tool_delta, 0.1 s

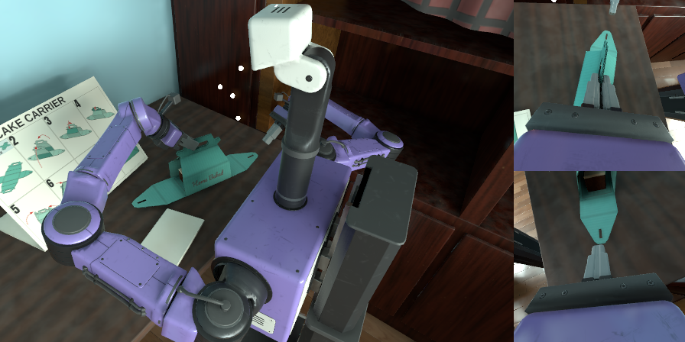R 85 696 974, -59 64 -49, -64 0 77, 0. L -152 603 802, 54 71 46, 64 0 -77, 8. Base. Camera 1525, 4 66 75, 100 -7 0

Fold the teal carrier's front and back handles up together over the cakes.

R500500500500500500501 L494500507500500500515 B500500500
